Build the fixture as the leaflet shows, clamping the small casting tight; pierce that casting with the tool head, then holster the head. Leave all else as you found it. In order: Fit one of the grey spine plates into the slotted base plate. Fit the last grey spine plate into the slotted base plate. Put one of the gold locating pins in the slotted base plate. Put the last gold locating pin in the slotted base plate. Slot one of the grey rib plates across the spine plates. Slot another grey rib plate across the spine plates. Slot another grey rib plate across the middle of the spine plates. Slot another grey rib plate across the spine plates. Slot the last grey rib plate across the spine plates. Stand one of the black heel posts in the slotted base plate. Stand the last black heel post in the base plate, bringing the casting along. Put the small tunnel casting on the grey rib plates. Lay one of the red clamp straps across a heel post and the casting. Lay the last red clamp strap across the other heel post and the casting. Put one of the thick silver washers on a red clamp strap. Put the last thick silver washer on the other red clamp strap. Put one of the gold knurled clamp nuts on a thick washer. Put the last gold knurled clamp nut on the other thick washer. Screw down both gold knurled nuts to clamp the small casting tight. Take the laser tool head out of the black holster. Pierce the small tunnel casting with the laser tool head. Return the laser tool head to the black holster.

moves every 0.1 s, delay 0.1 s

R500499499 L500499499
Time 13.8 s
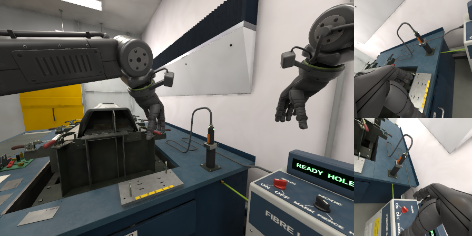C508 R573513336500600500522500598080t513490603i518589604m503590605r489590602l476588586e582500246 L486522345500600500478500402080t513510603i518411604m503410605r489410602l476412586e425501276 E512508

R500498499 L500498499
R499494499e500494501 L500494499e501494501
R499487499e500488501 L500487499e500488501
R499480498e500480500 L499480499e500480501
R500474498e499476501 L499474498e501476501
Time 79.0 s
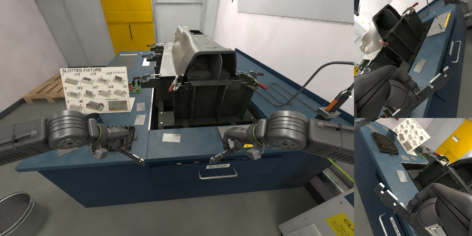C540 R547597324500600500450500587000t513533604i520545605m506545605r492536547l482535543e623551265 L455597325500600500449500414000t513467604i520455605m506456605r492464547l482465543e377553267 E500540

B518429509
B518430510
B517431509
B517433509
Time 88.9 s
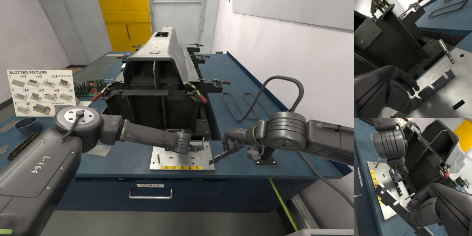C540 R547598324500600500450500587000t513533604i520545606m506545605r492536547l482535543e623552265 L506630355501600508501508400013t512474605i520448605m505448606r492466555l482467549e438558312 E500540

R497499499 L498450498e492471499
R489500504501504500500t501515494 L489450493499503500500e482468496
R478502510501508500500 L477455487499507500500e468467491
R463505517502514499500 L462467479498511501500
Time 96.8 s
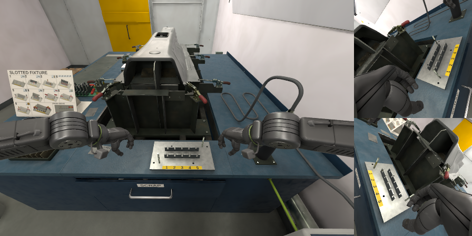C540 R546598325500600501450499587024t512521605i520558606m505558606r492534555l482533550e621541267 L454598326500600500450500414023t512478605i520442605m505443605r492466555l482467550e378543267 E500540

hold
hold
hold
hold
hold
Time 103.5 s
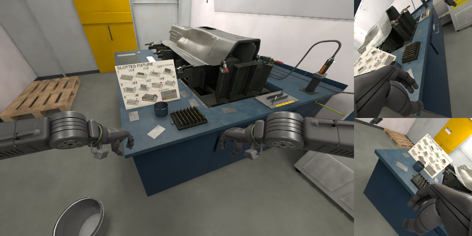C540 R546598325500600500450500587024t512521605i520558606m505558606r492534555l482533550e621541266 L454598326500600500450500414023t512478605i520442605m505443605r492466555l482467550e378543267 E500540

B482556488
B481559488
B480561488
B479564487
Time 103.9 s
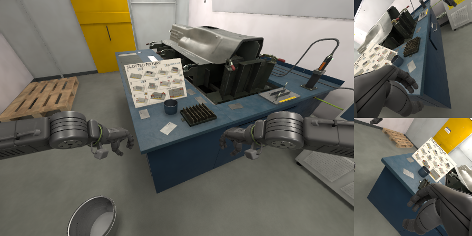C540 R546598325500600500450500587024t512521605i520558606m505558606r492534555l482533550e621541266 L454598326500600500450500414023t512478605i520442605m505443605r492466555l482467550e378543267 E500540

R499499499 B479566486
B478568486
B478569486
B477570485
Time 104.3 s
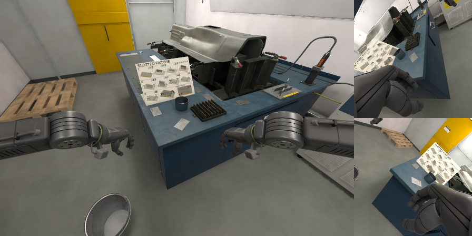C540 R546598325500600500450500587024t512521605i520558606m505558606r492534555l482533550e622541266 L454598326500600500450500414023t512478605i520442605m505443605r492466555l482467550e378543267 E500540

B477571485
B477572485
B477572485
B477572485
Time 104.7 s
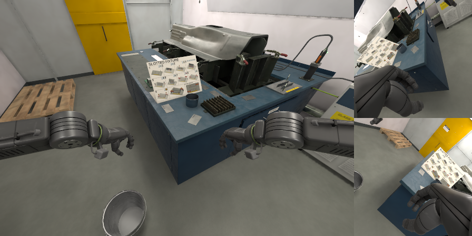C540 R546598325500600500450500587024t512521605i520558606m505558606r492534555l482533550e625541268 L454598326500600500450500414023t512478605i520442605m505443605r492466555l482467550e382543268 E500540

B477571485
B477570486
B477569486
B478568486
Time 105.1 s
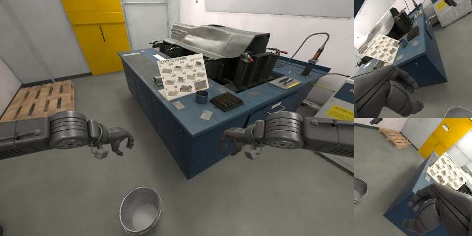C540 R546598325500600500450500587024t512521605i520558606m505558606r492534555l482533550e622541266 L454598326500600500450500414023t512478605i520442605m505443605r492466555l482467550e378543267 E500540

B479567486
B479565487
B480562487
B481559488
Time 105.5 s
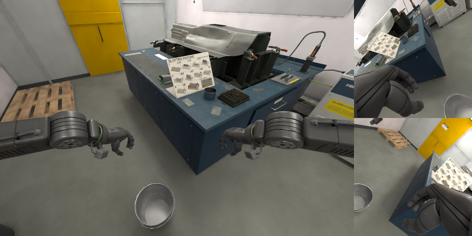C540 R546598325500600500450500587024t512521605i520558606m505558606r492534555l482533550e625541268 L454598326500600500450500414023t512478605i520442605m505443605r492466555l482467550e382543268 E500540

B482556488
B482553489
B484549490
B485546491
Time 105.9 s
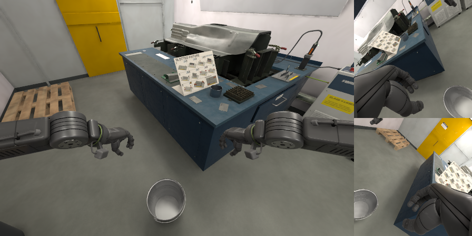C540 R546598325500600500450500587024t512521605i520558606m505558606r492534555l482533550e622541266 L454598326500600500450500414023t512478605i520442605m505443605r492466555l482467550e379543267 E500540

B486542491
B487538492
B489534493
B490529494
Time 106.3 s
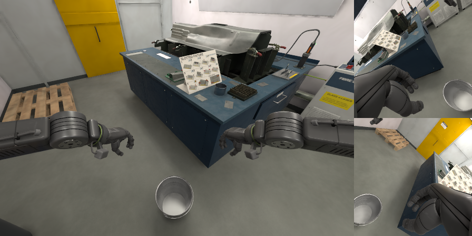C540 R546598325500600500450500587024t512521605i520558606m505558606r492534555l482533550e622541266 L454598326500600500450500414023t512478605i520442605m505443605r492466555l482467550e379543267 E500540

B492525495
B493520496
B495515496
B497511497
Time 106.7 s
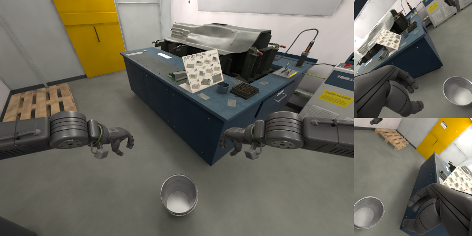C540 R546598325500600500450500587024t512521605i520558606m505558606r492534555l482533550e622541266 L454598326501600500450500414023t512478605i520442605m505443605r492466555l482467550e379543267 E500540

B498506499
hold
hold
hold
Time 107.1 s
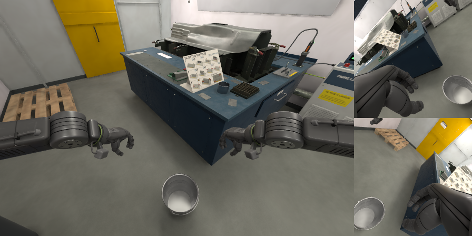C540 R546598325500600500450500587024t512521605i520558606m505558606r492534555l482533550e622541266 L454598326500600500450500414023t512478605i520442605m505443605r492466555l482467550e378543267 E500540

hold
hold
hold
B501501499
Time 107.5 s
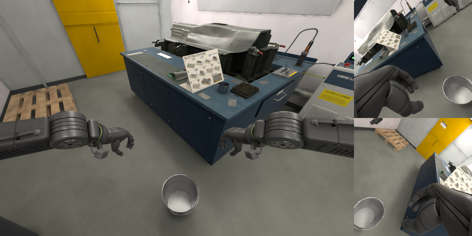C540 R546598325500600500450500587024t512521605i520558606m505558606r492534555l482533550e622541266 L454598326500600500450500414023t512478605i520442605m505443605r492466555l482467550e378543267 E500540

B502504497
B503508495
B504511493
B506513491
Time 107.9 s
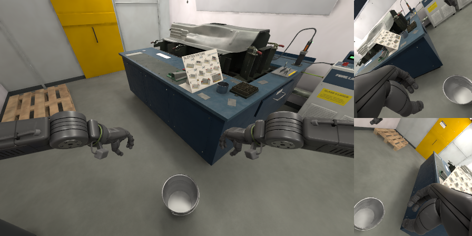C540 R546598325500600500450500587024t512521605i520558606m505558606r492534555l482533550e622541266 L454598326500600500450500414023t512478605i520442605m505443605r492466555l482467550e378543267 E500540

B507516489
B508520487
B510523485
B512526483
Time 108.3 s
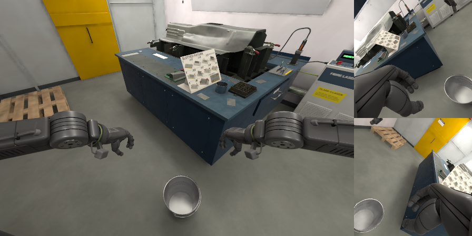C540 R546598325500600500450500587024t512521605i520558606m505558606r492534555l482533550e621541266 L454598326500600500450500414023t512478605i520442605m505443605r492466555l482467550e378543267 E500540

B513529481
B514532479
B515534477
B516537475
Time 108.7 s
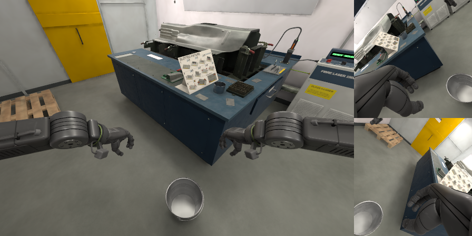C540 R546598325500600500450500587024t512521605i520558606m505558606r492534555l482533550e621541266 L454598326500600500450500414023t512478605i520442605m505443605r492466555l482467550e378543267 E500540

B518540473
B519542471
B520544470
B521547468
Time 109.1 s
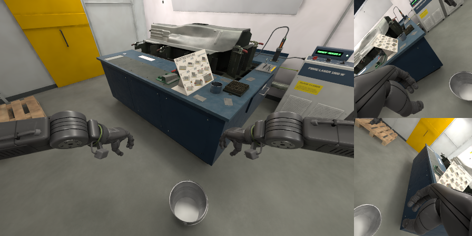C540 R546598325500600500450500587024t512521605i520558606m505558606r492534555l482533550e622541266 L454598326500600500450500414023t512478605i520442605m505443605r492466555l482467550e378543267 E500540

B523550466
B524552465
B524553464
B525555463
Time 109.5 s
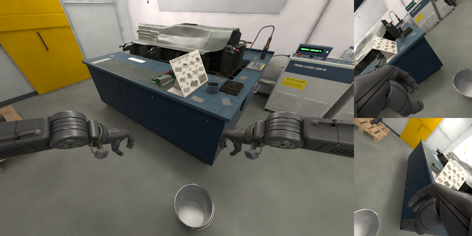C540 R546598325500600500450500587024t512521605i520558606m505558606r492534555l482533550e622541266 L454598326500600500450500414023t512478605i520442605m505443605r492466555l482467550e378543267 E500540

B526557461
B528559460
B528561459
B529563458
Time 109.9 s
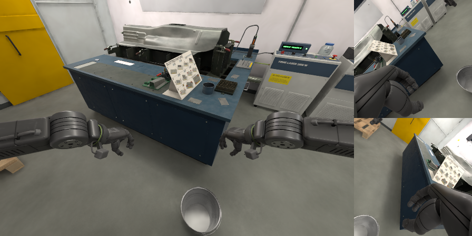C540 R546598325500600500450500587024t512521605i520558606m505558606r492534555l482533550e621541266 L454598326500600500450500414023t512478605i520442605m505443605r492466555l482467550e378543267 E500540

B530564457
B531565456
B531566455
B531566454
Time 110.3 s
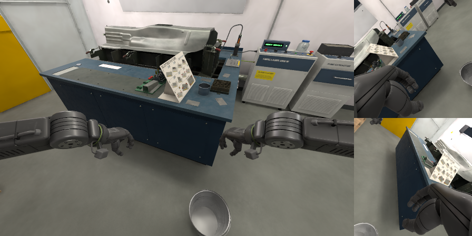C540 R546598325500600500450500587024t512521605i520558606m505558606r492534555l482533550e622541266 L454598326500600500450500414023t512478605i520442605m505443605r492466555l482467550e378543267 E500540

B531567454
B532568454
B533569453
B533570452
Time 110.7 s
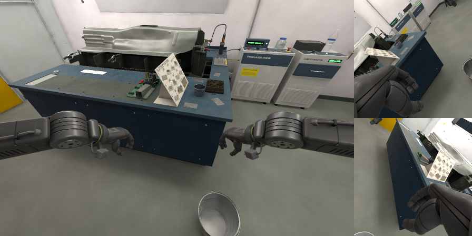C540 R546598325500600500450500587024t512521605i520558606m505558606r492534555l482533550e622541267 L454598326500600500450500414023t512478605i520442605m505443605r492466555l482467550e378543268 E500540

B533570452
B533570453
B533570453
B533570452
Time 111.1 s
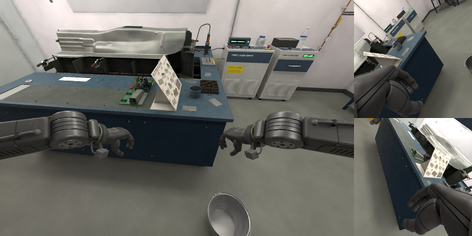C540 R546598325500600500450500587024t512521605i520558606m505558606r492534555l482533550e622541266 L454598326500600500450500414023t512478605i520442605m505443605r492466555l482467550e378543267 E500540

B533570452
B532569453
B532568454
B532568454
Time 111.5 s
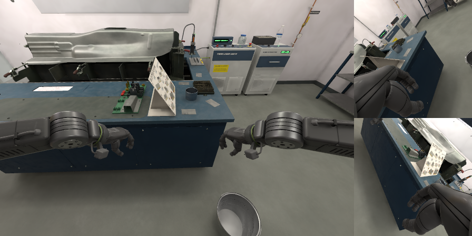C540 R546598325500600500450500587024t512521605i520558606m505558606r492534555l482533550e622541266 L454598326500600500450500414023t512478605i520442605m505443605r492466555l482467550e379543267 E500540

B532568454
B531567455
B530565456
B530564456
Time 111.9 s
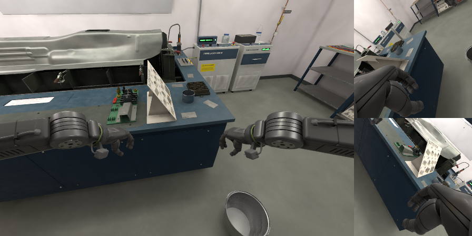C540 R546598325500600500450500587024t512521605i520558606m505558606r492534555l482533550e622541266 L454598326500600500450500414023t512478605i520442605m505443605r492466555l482467550e379543267 E500540

B529563457
B528561458
B528559460
B527558461
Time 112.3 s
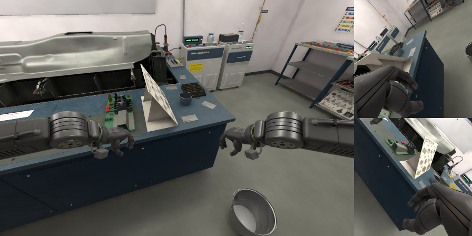C540 R546598325500600500450500587024t512521605i520558606m505558606r492534555l482533550e622541266 L454598326500600500450500414023t512478605i520442605m505443605r492466555l482467550e379543267 E500540

B526557462
B525555463
B524552464
B523550466
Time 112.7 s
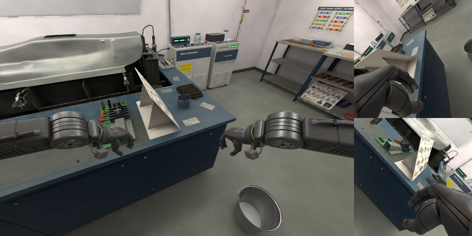C540 R546598325500600500450500587024t512521605i520558606m505558606r492534555l482533550e622541266 L454598326500600500450500414023t512478605i520442605m505443605r492466555l482467550e379543267 E500540

B522548468
B521546469
B519543471
B518541473
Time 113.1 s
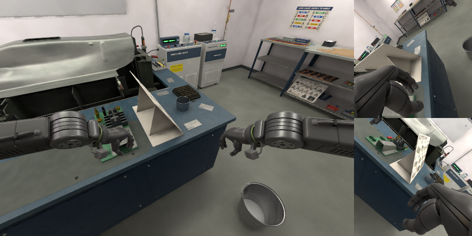C540 R546598325500600500450500587024t512521605i520558606m505558606r492534555l482533550e622541266 L454598326500600500450500414023t512478605i520442605m505443605r492466555l482467550e379543267 E500540

B517538474
B516535476
B515533478
B513530480
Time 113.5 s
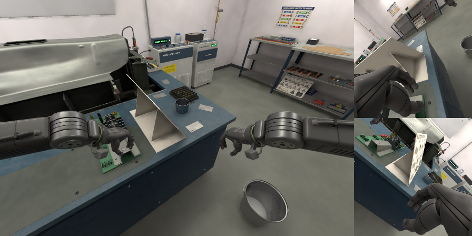C540 R546598325500600500450500587024t512521605i520558606m505558606r492534555l482533550e623541266 L454598326500600500450500414023t512478605i520442605m505443605r492466555l482467550e380543265 E500540

B512527482
B511524484
B509521485
B507518488
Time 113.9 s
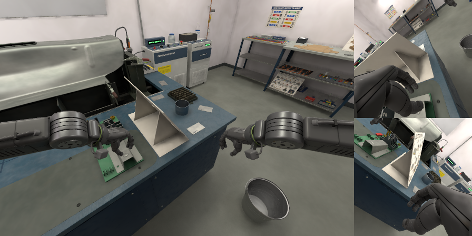C540 R546598325500600500450500587024t512521605i520558606m505558606r492534555l482533550e622541266 L454598325500600500450500414023t512478605i520442605m505443605r492466555l482467550e379543267 E500540

B506515490
B505512492
B504509494
B503505497
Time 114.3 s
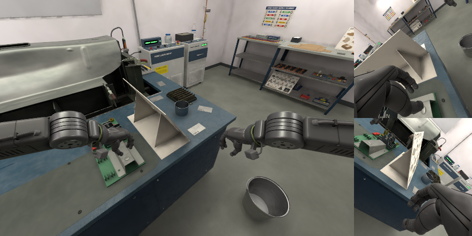C540 R546598325500600500450500587024t512521605i520558606m505558606r492534555l482533550e622541266 L454598326500600500450500414023t512478605i520442605m505443605r492466555l482467550e378543267 E500540

hold
hold
hold
hold
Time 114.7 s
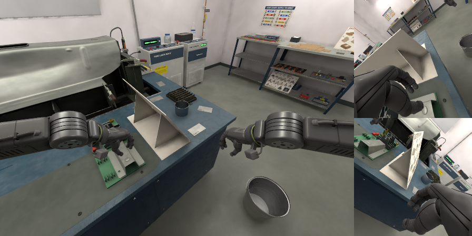C540 R546598325500600500450500587024t512521605i520558606m505558606r492534555l482533550e621541266 L454598326500600500450500414023t512478605i520442605m505443605r492466555l482467550e378543267 E500540

hold
L485502510500496500500
L470503521500492500500
L457505531500489500500
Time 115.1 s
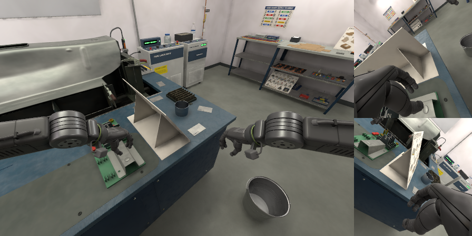C540 R546598325500600500450500587024t512521605i520558606m505558606r492534555l482533550e622541266 L450599329500600500453500412023t512479605i520442605m505443605r492466555l482467550e377544266 E500540

L451506535500488500500
L449507536500487500500
L448506537501486501500
L448506537501486501500e501499502
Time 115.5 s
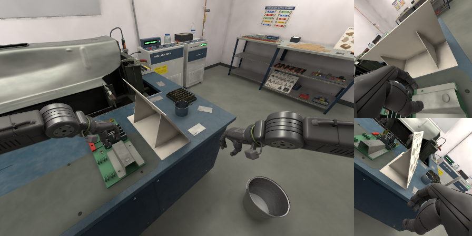C540 R546598325500600500450500587024t512521605i520558606m505558606r492534555l482533550e622541266 L433601341501600499467500406023t512479605i520442605m505443605r492466555l482467550e376547263 E500540

L448506537501486501500
L448505537501486501500
L448505538501486501500
L448505538501486501500
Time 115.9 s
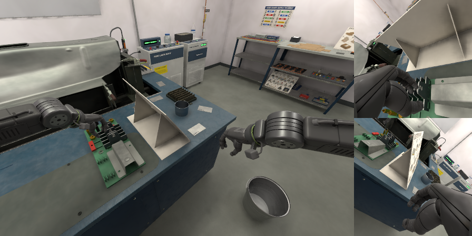C540 R546598325500600500450500587024t512521605i520558606m505558606r492534555l482533550e622541266 L416603354501600499482500402023t512479605i520442605m505443605r492466555l482467550e377546266 E500540

L449506538501487501500
L449506537501487501500
L449506537501486501500e514500527
L449506537501486501500e517501531
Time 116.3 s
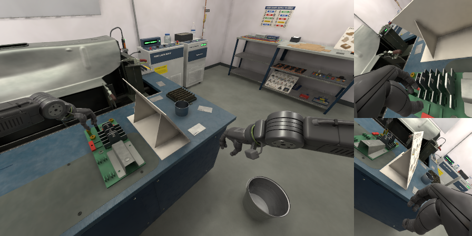C540 R546598325500600500450500587024t512521605i520558606m505558606r492534555l482533550e622541266 L398606367501600499498499400023t512479605i520442605m505443605r492466555l482467550e381547272 E500540

L450508537501486501500
L454514535501488501500
L460520530501489501500
L474528519
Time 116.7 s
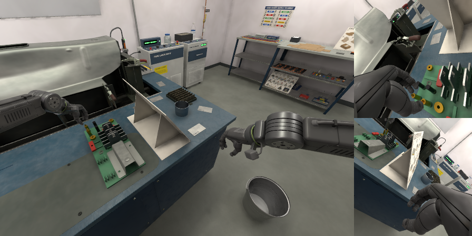C540 R546598325500600500450500587024t512521605i520558606m505558606r492534555l482533550e622541266 L382611379501600499512499401023t512479605i520442605m505443605r492466555l482467550e388550284 E500540

L487530509501496501500
L496523503
hold
hold
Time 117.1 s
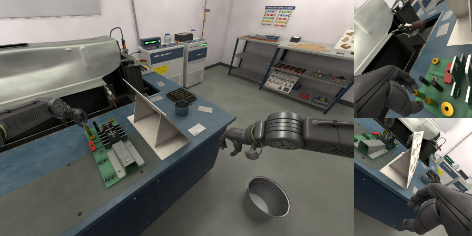C540 R546598325500600500450500587024t512521605i520558606m505558606r492534555l482533550e622541266 L378619382500600499516499401023t512479605i520442605m505443605r492466555l482467550e391556287 E500540

hold
hold
L501511499
L501521499501500500500
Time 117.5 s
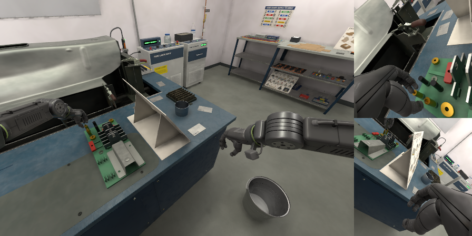C540 R546598325500600500450500587024t512521605i520558606m505558606r492534555l482533550e622541266 L378620382500600500516500401023t512479605i520442605m505443605r492466555l482467550e391556288 E500540

L502527499
L501526499
L501523499
L500520498
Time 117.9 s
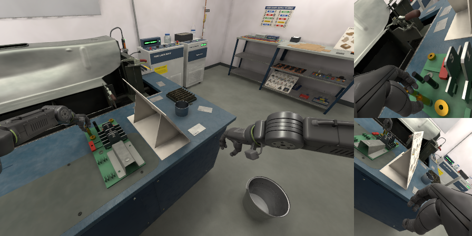C540 R546598325500600500450500587024t512521605i520558606m505558606r492534555l482533550e622541266 L378629382500600500516500401023t512479605i520442605m505443605r492466555l482467550e393561289 E500540

L501513499
hold
L501501499
hold
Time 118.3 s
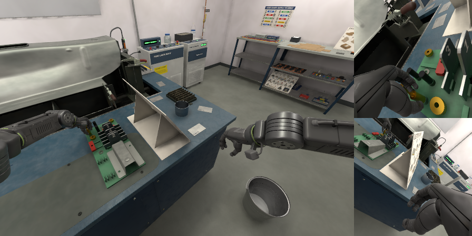C540 R546598325500600500450500587024t512521605i520558606m505558606r492534555l482533550e622541266 L379633382500600500516500401023t512479605i520442605m505443605r492466555l482467550e394564290 E500540

hold
Lt500494500i500505500m500505500
hold
Lt500494500i500505500m500506500
Lt500495500i500505500m500506500
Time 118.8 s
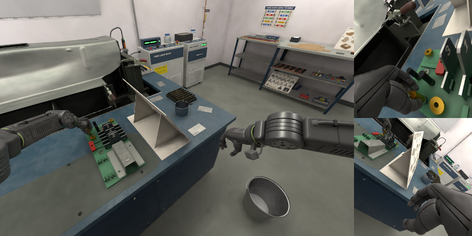C540 R546598325500600500450500587024t512521605i520558606m505558606r492534555l482533550e622541266 L378633382500600500516500401014t512474605i520447605m505448606r492466555l482467550e394564290 E500540

Lt500499500i500505500m500506500
Li500505500m500501500
Lt500500499i500506500
Lt501490498i500502499m500505498
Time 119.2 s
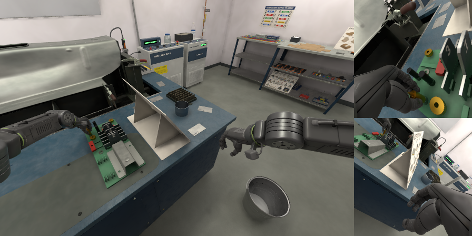C540 R546598325500600500450500587024t512521605i520558606m505558606r492534555l482533550e622541266 L378633382500600500516500401011t512475605i520452606m505450606r492466555l482467550e394564290 E500540

Lt502483495i499504497m499508496r500500498l500500498
Ll501500498
Lt501485495i498506498m499508496r500500497
Ll501500498
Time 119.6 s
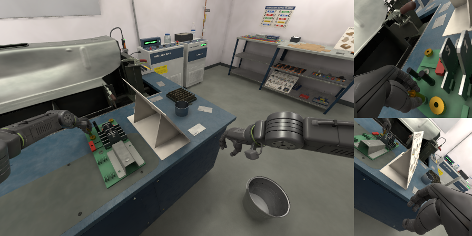C540 R546598325500600500450500587024t512521605i520558606m505558606r492534555l482533550e622541266 L378633382500600500516500401008t513472605i520451605m505451606r492466553l483467548e394564290 E500540

Lr500500498
Lr500500498l500500498
hold
Lt500486496r500500498l500500498
L500497499
R501499496 L500485499r500500498l500499498e499489501
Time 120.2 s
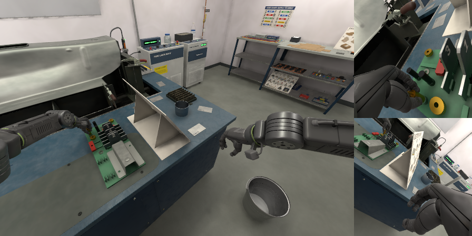C540 R546598325500600500450500587024t512521605i520558606m505558606r492534555l482533550e622541266 L379633382500600500516500401008t513472605i520451605m504451606r492466550l482467545e394564290 E500540

R501499493500501500500 L500470499
L501455498t500485495r500499498
L502448497t500486495l500499499
L507447493500502500500i499507497
